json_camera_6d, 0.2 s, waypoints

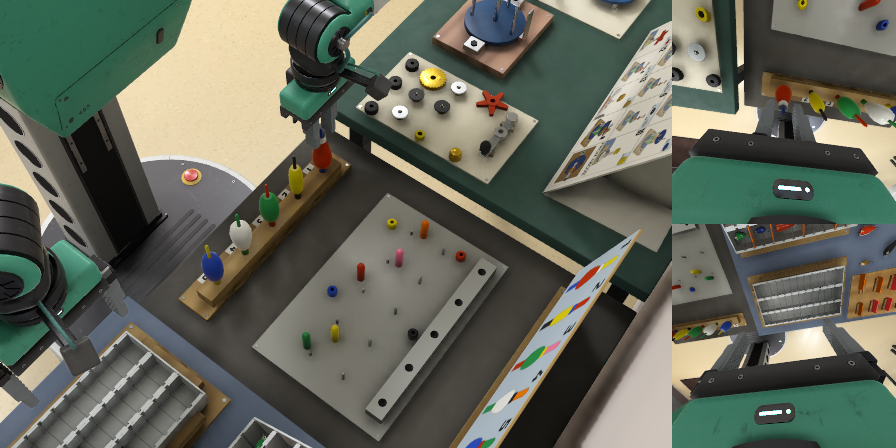R -262 124 791, 1 52 85, -61 68 -41, 110. L -23 -135 1163, 2 52 85, -61 68 -41, 26. Base. Camera 1797, -2 -53 -85
{"right": {"position": [-0.262, 0.124, 0.791], "rotation": [0.792, 0.514, -0.330, -0.611, 0.678, -0.408], "gripper": 0.110}, "left": {"position": [-0.023, -0.135, 1.163], "rotation": [0.791, 0.514, -0.330, -0.611, 0.679, -0.407], "gripper": 0.026}, "base": [0.000, 0.000, 0.000]}

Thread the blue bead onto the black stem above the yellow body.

{"right": {"position": [-0.262, 0.123, 0.791], "rotation": [0.792, 0.514, -0.330, -0.611, 0.678, -0.409], "gripper": 0.110}, "left": {"position": [-0.023, -0.149, 1.139], "rotation": [0.791, 0.514, -0.331, -0.611, 0.679, -0.407], "gripper": 0.026}, "base": [0.000, 0.000, 0.000]}
